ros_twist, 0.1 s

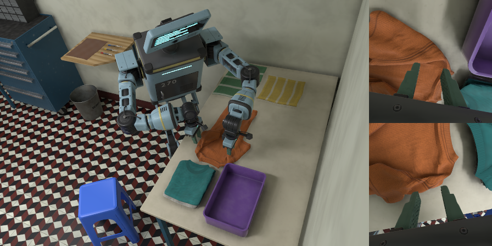R 457 -14 885, 3 9 -100, 68 -73 -4, 35. L 599 120 883, -9 -3 -100, 69 -72 -4, 36. Base. Camera 1538 -259 2118, -70 12 -70, 30 94 -13

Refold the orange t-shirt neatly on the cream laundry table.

right_twist: {linear: {x: -0.097, y: 0.050, z: 0.039}, angular: {x: -0.08, y: 0.00, z: 0.01}}
right_gripper: {position: 0.038}
left_twist: {linear: {x: -0.041, y: 0.109, z: 0.027}, angular: {x: 0.00, y: -0.09, z: 0.00}}
left_gripper: {position: 0.039}
cmd_vel: {linear: {x: 0.000, y: 0.000}, angular: {z: 0.00}}
